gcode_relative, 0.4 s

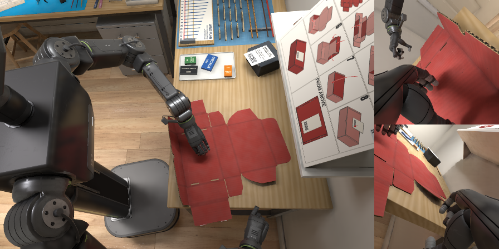R 554 -273 833, 25 25 -94, 48 81 34, 29, tips 13 11 90, 13 68 91, 6 37 62, -8 34 56, -18 33 51. L 418 37 830, 23 0 -97, -16 99 -3, 66, tips 13 0 105, 18 -79 105, 3 -79 106, -10 -79 102, -24 -80 90. Base. Camera 409 -300 1723, -2 44 -90, 98 -16 -10

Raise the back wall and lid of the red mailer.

T1 G91 G1 X-0.1 Y0.4 Z0.2 A0.0 B0.0 C0.0 S28.6
T2 G91 G1 X-14.8 Y1.2 Z-21.4 A0.2 B-0.7 C-1.4 S66.4
